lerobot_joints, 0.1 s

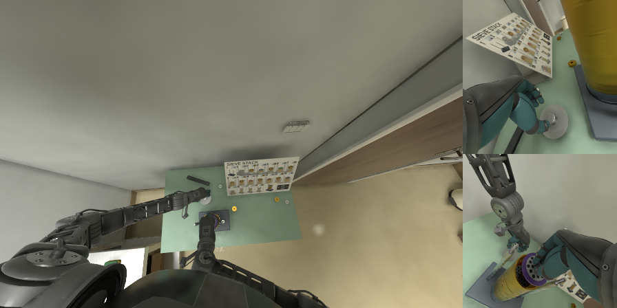R joints -9 12 -82 103 -46 -76 67, 147 107 1045, 9 -4 -100, 94 33 7, 3, tips 15 39 124, 24 54 125, 6 60 125, -10 43 56. L joints 0 43 -63 79 -1 -5 30, 266 207 851, 1 0 -100, -70 71 -1, 38, tips 15 -21 124, 24 -73 125, 6 -74 125, -10 -40 66. Torso joints 709. Base. Head 14 69. Camera 214 14 1847, 35 9 -93, 25 -97 0
{"right_j1.pos": -8.7, "right_j2.pos": 11.5, "right_j3.pos": -82.5, "right_j4.pos": 102.9, "right_j5.pos": -46.0, "right_j6.pos": -75.8, "right_j7.pos": 67.0, "right_grip.pos": 3, "right_thumb_x.pos": 14.5, "right_thumb_y.pos": 38.9, "right_thumb_z.pos": 123.9, "right_index_x.pos": 23.5, "right_index_y.pos": 54.1, "right_index_z.pos": 124.9, "right_middle_x.pos": 6.0, "right_middle_y.pos": 60.1, "right_middle_z.pos": 125.3, "right_ring_x.pos": -10.0, "right_ring_y.pos": 42.7, "right_ring_z.pos": 55.9, "left_j1.pos": -0.4, "left_j2.pos": 42.6, "left_j3.pos": -63.2, "left_j4.pos": 78.5, "left_j5.pos": -1.1, "left_j6.pos": -5.4, "left_j7.pos": 30.4, "left_grip.pos": 39, "left_thumb_x.pos": 15.2, "left_thumb_y.pos": -20.6, "left_thumb_z.pos": 124.1, "left_index_x.pos": 23.6, "left_index_y.pos": -73.2, "left_index_z.pos": 125.3, "left_middle_x.pos": 6.2, "left_middle_y.pos": -73.6, "left_middle_z.pos": 125.0, "left_ring_x.pos": -9.7, "left_ring_y.pos": -40.1, "left_ring_z.pos": 66.4, "t1.pos": 709.1, "forward.pos": 0.0, "left.pos": 0.0, "turn_left.pos": 0.0, "pan.pos": 14.2, "tilt.pos": 68.8}

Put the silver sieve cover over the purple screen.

{"right_j1.pos": -8.7, "right_j2.pos": 11.6, "right_j3.pos": -82.4, "right_j4.pos": 101.9, "right_j5.pos": -46.0, "right_j6.pos": -74.7, "right_j7.pos": 68.0, "right_grip.pos": 0, "right_thumb_x.pos": 14.7, "right_thumb_y.pos": 51.4, "right_thumb_z.pos": 119.8, "right_index_x.pos": 22.4, "right_index_y.pos": 51.1, "right_index_z.pos": 124.2, "right_middle_x.pos": 6.2, "right_middle_y.pos": 50.3, "right_middle_z.pos": 121.6, "right_ring_x.pos": -10.0, "right_ring_y.pos": 42.7, "right_ring_z.pos": 55.9, "left_j1.pos": -0.6, "left_j2.pos": 41.4, "left_j3.pos": -62.9, "left_j4.pos": 76.3, "left_j5.pos": -1.5, "left_j6.pos": -4.3, "left_j7.pos": 30.1, "left_grip.pos": 40, "left_thumb_x.pos": 15.3, "left_thumb_y.pos": -19.8, "left_thumb_z.pos": 124.1, "left_index_x.pos": 23.5, "left_index_y.pos": -73.2, "left_index_z.pos": 125.3, "left_middle_x.pos": 6.2, "left_middle_y.pos": -73.7, "left_middle_z.pos": 124.9, "left_ring_x.pos": -9.8, "left_ring_y.pos": -40.1, "left_ring_z.pos": 66.5, "t1.pos": 708.9, "forward.pos": -0.1, "left.pos": 0.2, "turn_left.pos": 0.0, "pan.pos": 14.2, "tilt.pos": 68.8}
